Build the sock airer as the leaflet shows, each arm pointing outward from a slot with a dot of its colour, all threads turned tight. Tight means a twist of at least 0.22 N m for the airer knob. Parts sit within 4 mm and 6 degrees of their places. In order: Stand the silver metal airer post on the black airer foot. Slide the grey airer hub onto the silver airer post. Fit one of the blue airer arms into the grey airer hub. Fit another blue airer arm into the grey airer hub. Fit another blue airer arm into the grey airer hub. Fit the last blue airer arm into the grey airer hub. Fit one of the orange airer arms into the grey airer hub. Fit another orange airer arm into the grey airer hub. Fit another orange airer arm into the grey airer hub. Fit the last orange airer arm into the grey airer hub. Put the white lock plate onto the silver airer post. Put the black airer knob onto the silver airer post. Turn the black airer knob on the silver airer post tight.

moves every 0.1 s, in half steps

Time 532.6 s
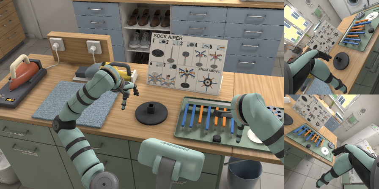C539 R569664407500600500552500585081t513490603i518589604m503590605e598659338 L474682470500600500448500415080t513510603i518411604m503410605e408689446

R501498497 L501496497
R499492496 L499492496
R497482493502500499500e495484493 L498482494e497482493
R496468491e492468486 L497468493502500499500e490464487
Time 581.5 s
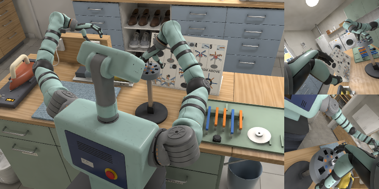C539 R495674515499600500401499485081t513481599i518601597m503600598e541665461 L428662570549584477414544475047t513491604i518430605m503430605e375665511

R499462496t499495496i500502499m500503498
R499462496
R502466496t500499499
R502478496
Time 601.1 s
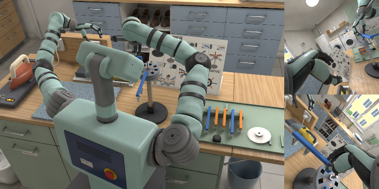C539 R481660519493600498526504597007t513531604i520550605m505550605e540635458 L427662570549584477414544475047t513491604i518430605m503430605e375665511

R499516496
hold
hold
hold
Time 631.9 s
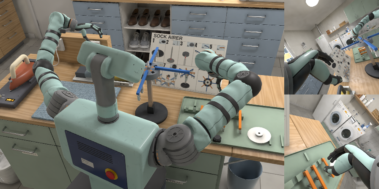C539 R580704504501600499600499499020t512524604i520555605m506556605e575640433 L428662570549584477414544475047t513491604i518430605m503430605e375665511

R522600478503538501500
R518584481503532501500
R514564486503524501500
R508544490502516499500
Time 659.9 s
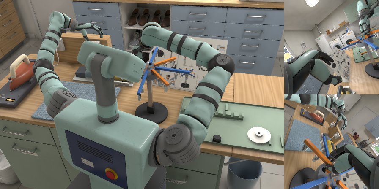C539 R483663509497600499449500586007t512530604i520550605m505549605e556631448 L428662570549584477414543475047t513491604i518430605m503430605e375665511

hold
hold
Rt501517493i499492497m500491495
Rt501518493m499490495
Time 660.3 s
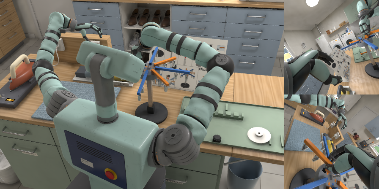C539 R483663509498600499449500586007t512530604i520550605m506549605e556631448 L427662570549584477414544475047t513491604i518430605m503430605e375665511

Rt501518492
hold
Rt501519492
Ri498491497
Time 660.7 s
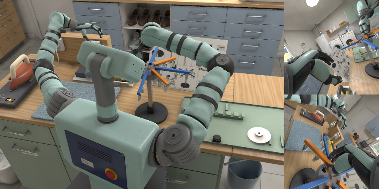C539 R483663509497600499449500586007t512530603i520550605m504549605e556631448 L428662570549584477414544475047t513491604i518430605m503430605e375665511

Rt502520491i498490496m500489494
Rm500489495
hold
R502500496502500503500
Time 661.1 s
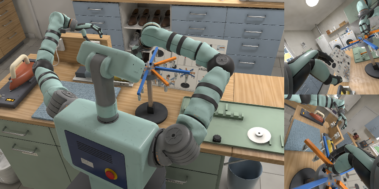C539 R483663509497600499449500586007t512530603i519550605m504549605e556631448 L428662570549584477414544475047t513491604i518430605m503430605e375665511

R501504494504498507500
R500508493506496508500
R502510492504494509500
R501510494t501519492
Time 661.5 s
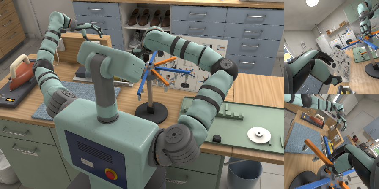C539 R483665509491600502446494584007t512530603i519550605m504549605e560635447 L428662570549584477414544475047t513491604i518430605m503430605e375665511

R501510497
R499514496501500502500
R499518496
R501518497
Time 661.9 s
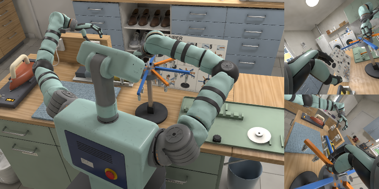C539 R483669509490600502446493584007t512530603i519550605m504549605e561638447 L427662570549584477414544475047t513491604i518430605m503430605e375665511

R501518497t501518493i499491497m501490495
R501514497
hold
Rt501518493i499492497
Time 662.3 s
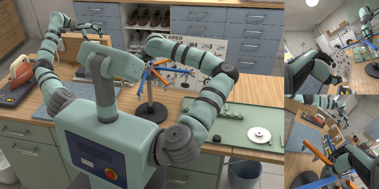C539 R483672509490600502446493584007t512530604i519549605m506549605e561640448 L428662570549584477414544475047t513491604i518430605m503430605e375665511

Rt501517493i499493497m499491496
Rt501516494
R502498496t500508497i500497499m499496498
Rt499500500i500500501m500499500
Rt500499500i500501500m500501500
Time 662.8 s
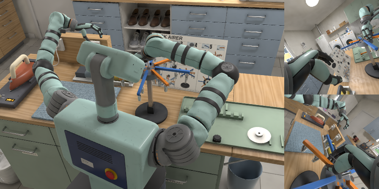C539 R483672509490600502446493584008t512529604i520550605m505550605e561640448 L428662570549584477414544475047t513491604i518430605m503430605e375665511

R501496497t500499500i500501500m501502500
Rt500498500i500502500m500502500
R501494497t500498500i500503500m500503500
R502484496t500496500i500503500m500503500
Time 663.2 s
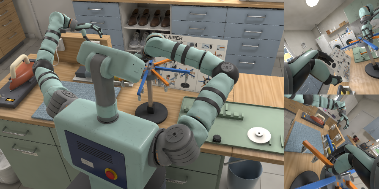C539 R483671509490600502446493584013t512527604i520552605m506552605e561639448 L428662570549584477414544475047t513491604i518430605m503430605e375665511

R501466494i500502500m500503500
R510446493500498500500
R526430492500496500500t501499500i500501500
R557436488501492497500
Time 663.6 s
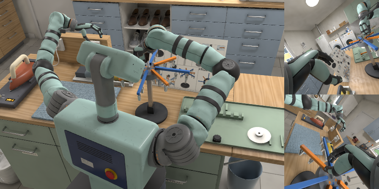C539 R485661508490600502445493583018t512524604i520554605m506555605e561635446 L427662570549584477414544475047t513491604i518430605m503430605e375665511

R592458482501488497500t501499501i500501500
R615476478499484498500
R626488476499484498500
R626492476499484498500
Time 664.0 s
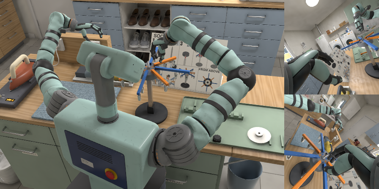C539 R508655505492600501436494577020t513523605i520555605m506555605e573638435 L428662570549584477414544475047t513491604i518430605m503430605e375665511

R621494477499484498500
R620500478499482496500
R621508479499480496500
R619522481499480496500
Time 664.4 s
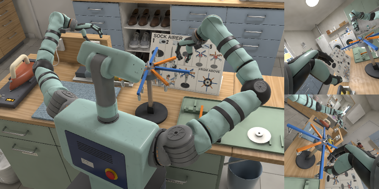C539 R535655501493600500426495567020t513523605i520555605m506555605e581644426 L427662570549584477414544475047t513491604i518430605m503430605e375665511

R614542484499478496500
R600566491499476496500
R580588497499476496500
R555606504499476496500
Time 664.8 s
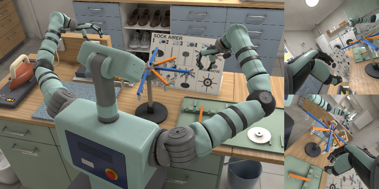C539 R556669500495600500415496553020t513523605i520555605m506555605e585653422 L428662570549584477414544475047t513491604i518430605m503430605e375665511

R530616509499478496500
R511618512499480496500
R497618514502482496500
R490616514502484496500
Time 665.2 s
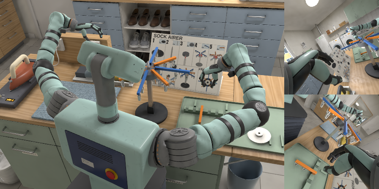C539 R560695503498600500408498539020t513523605i520555605m506555605e584668426 L428662570549584477414544475047t513491604i518430605m503430605e375665511

R487614513501484497500
R487604513501486497500
R489586512503488498500
R493564507503492498500
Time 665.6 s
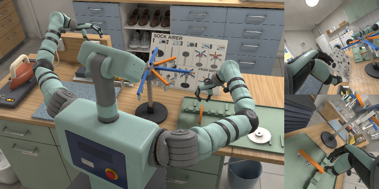C539 R557719506499600500404499529020t513523605i520555605m506555605e579681430 L428662570549584477414543475047t513491604i518430605m503430605e375665511

R495540503502496499500
R496520501
hold
hold
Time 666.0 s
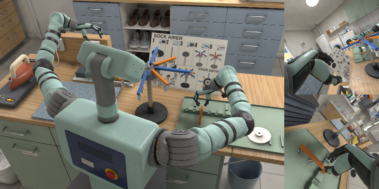C539 R557725507500600501404499527020t513523605i520555605m506555605e577684431 L428662570549584477414544475047t513491604i518430605m503430605e375665511

R501496497500498500500
R501498497
hold
hold
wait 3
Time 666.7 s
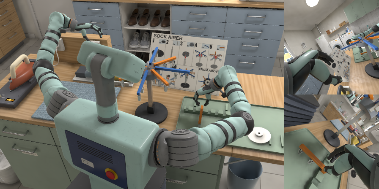C539 R557725507500600500403499526020t513523605i520555605m506555605e577684431 L428662570549584477414544475047t513491604i518430605m503430605e375665511

R501512497
R499528496499500498500
R499532496
R501528497
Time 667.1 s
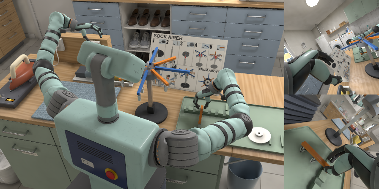C539 R556730507500600500403500526020t513523605i520555605m506555605e576686432 L428662570549584477414544475047t513491604i518430605m503430605e375665511

R501516497
hold
hold
hold
Rt500506500i500495500m499495500
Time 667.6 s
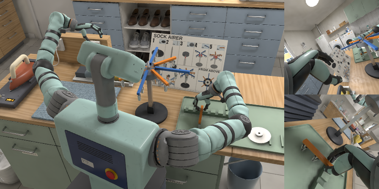C539 R556733507500600500403500526020t513523605i520555605m506555605e575688432 L428662570549584477414544475047t513491604i518430605m503430605e375665511

hold
Rt500506500i500495500m500495500
Rt500505499i500498500m500498500
Rt501514495i499494498m500494497
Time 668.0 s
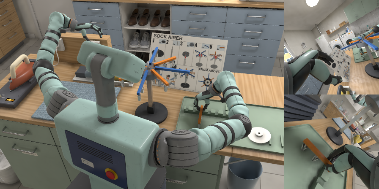C539 R556733507500600500403500526010t513528605i520551606m505550605e575688432 L428662570549584477414544475047t513491604i518430605m503430605e375665511

Rt502523490i498489496m499490495
Rt502520492i498490496
Rt502518493e489522505
Rt502517494e476542507
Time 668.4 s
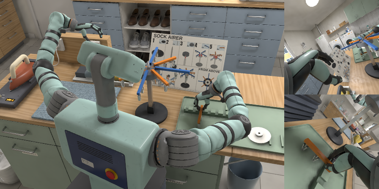C539 R556733507500600500403500526007t513531604i520550605m505550605e574690432 L428662570549584477414544475047t513491604i518430605m503430605e375665511

Rt502516494i499491497m500492496e471544510
Rt502515494i499492497m500492497e467540512
R501496497t501514495i499493498m500493497e466536513
R501484497t501513495m500494497e479516512
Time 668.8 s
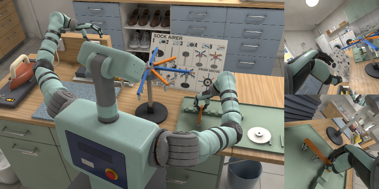C539 R557732507500600500403500526007t513530604i520550605m505550605e568699433 L428662570549584477414544475047t513491604i518430605m503430605e375665511

R499468496t501512496e496494508
R499446496i499494498m500494498
R501426497t501511496
R502404496500504500500m499495498
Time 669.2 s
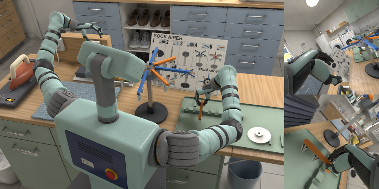C539 R557722507500600500403500526008t513530604i520550605m506550605e570695434 L428662570549584477414544475047t513491604i518430605m503430605e375665511

R505386497500510500500t501510497i499495498
R511378495500524500500
R521378491498540501500
R526380488499550503500t501512496i499494498
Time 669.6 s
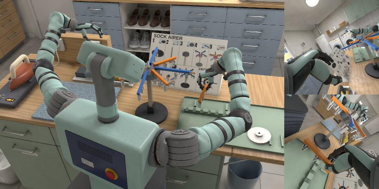C539 R559696507501600499410501543008t513529604i520550605m505549605e577681433 L428662570549584477414544475047t513491604i518430605m503430605e375665511

R526380488499554503500m500495498e525442483
R522384490498554501500
R516388492500554500500
R502400496501554502500
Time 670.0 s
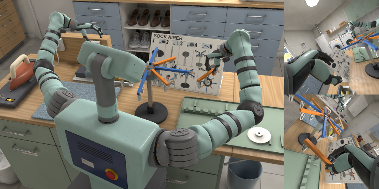C539 R564671505500600499435501576008t513530604i520550605m505549605e582667429 L428662570549584477414544475047t513491604i518430605m503430605e375665511

R488414501501554502500
R474426505500554500500
R461436509500554500500
R446450512501556502500
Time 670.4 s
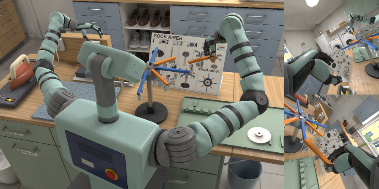C539 R558655507499600499471501596008t513530604i520550605m505549605e582654429 L428662570549584477414544475047t513491604i518430605m503430605e375665511

R433460516501556502500e476452526
R422470521501554502500
R410478524501554502500
R401488525501554502500
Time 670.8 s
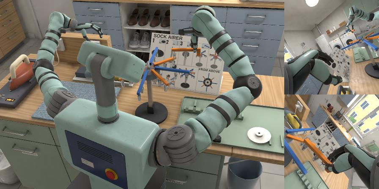C539 R541648512498600499513501599008t513530604i520550605m505549605e575641435 L428662570549584477414543475047t513491604i518430605m503430605e375665511

R394494528501554502500
R389498528501554502500
R387500529501554502500e394444557
R386502531502554503500e375448554
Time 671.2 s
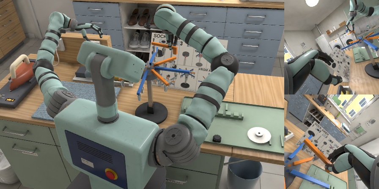C539 R517648519498600500552501585008t513530604i520550605m505549605e555627446 L428662570549584477414543475047t513491604i518430605m503430605e375665511

R385502529504554502500e359456548
R386508528503554501500e347476542
R394518528503550501500
R426538518503534501500
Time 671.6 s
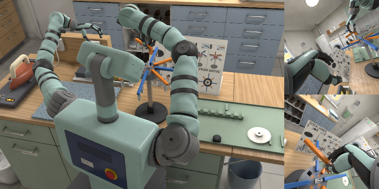C539 R492651526498600502582501558008t513530604i520550605m505549605e522621455 L427662570549584477414544475047t513491604i518430605m503430605e375665511

R465556504501518502500
R492552498e497534517
R502538496
R502518496
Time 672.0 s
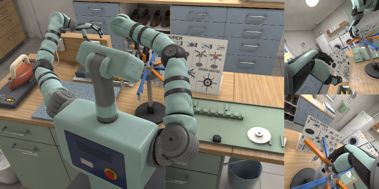C539 R488662527497600502586501551008t513530604i520550605m505549605e518626458 L428662570549584477414543475047t513491604i518430605m503430605e375665511

hold
hold
hold
hold
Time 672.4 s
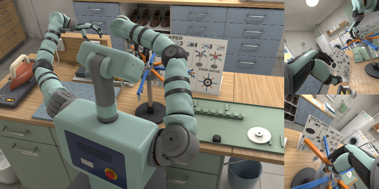C539 R487663527497600502586501551008t513530604i520550605m505549605e518626458 L427662570549584477414544475047t513491604i518430605m503430605e375665511

R504498495
hold
hold
hold
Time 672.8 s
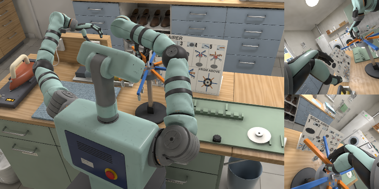C539 R487663527497600502586501551008t513530604i520550605m505549605e519626458 L428662570549584477414543475047t513491604i518430605m503430605e375665511

R499502496503498498500
R501508494505496497500
R502510496505496497500
R502510496
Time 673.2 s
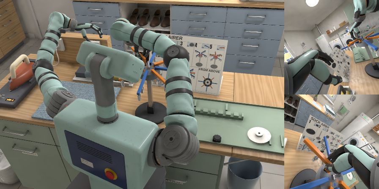C539 R487665527499600505585498553008t513530604i520550605m505549605e520627458 L427662570549584477414544475047t513491604i518430605m503430605e375665511

R502512496
R502512496
R501514494
R499516496
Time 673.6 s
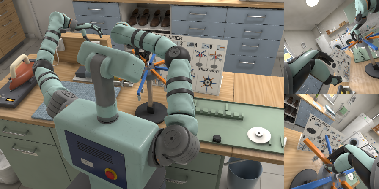C539 R487668527499600505585498553008t513530604i520550605m505549605e521628458 L428662570549584477414544475047t513491604i518430605m503430605e375665511

R501516497
R502514496
R502508496
hold
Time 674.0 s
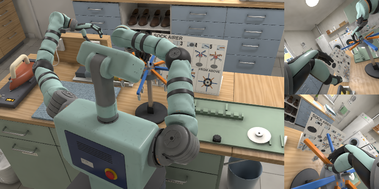C539 R487672527499600505585498553008t513530604i520550605m505549605e522629459 L428662570549584477414544475047t513491604i518430605m503430605e375665511

hold
Rt500510497i499495499
R501496497t500504499i500498499m500498499
Rt500499500i500501500m500501500
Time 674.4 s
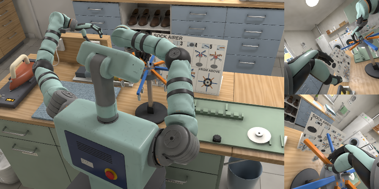C539 R487671527499600505585498553009t513529605i520550605m505550605e521630459 L428662570549584477414544475047t513491604i518430605m503430605e375665511

Rt500499500
R501496494t500498500i500502500m500502500
R501490494t500498500i500502500m500502500
R501474494t500495500i500504500m500504500
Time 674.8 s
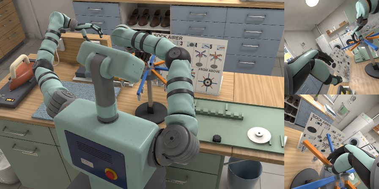C539 R487670527499600505585498553013t513527605i520553605m505552605e521629459 L428662570549584477414544475047t513491604i518430605m503430605e375665511

R502454496t500490500i500510500m500510500
R512432492t500487500i500513500m500513500
R527420487501498497500i500510500
R565438476499494498500
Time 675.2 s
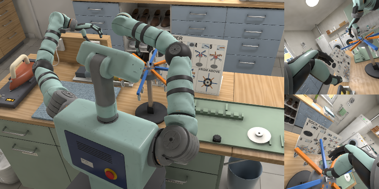C539 R492656526500600505584497554038t513514605i520565605m505565605e522623456 L427662570549584477414544475047t513491604i518430605m503430605e375665511

R602466466497492499500
R621490462497490499500m500501500e616504468
R626502459496490498500t500499500e616520466
R624508458496492498500
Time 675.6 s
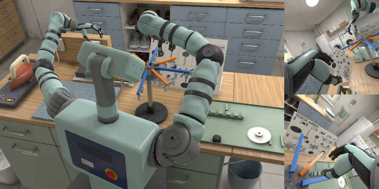C539 R518655518501600504580497561041t513513605i520566605m505566605e546622448 L428662570549584477414543475047t513491604i518430605m503430605e375666511

R618512457496492498500
R615522457496490498500
R614530455498490497500e590552447
R612540452498490497500
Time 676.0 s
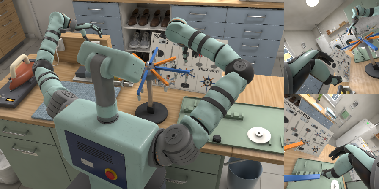C539 R543660509502600503575496566041t512513605i520566605m505566605e568630436 L427662570549584477414544475047t513491604i518430605m503430605e375665511

R609550451496490498500
R602556451496490498500
R596562450496492498500
R589570450496492498500
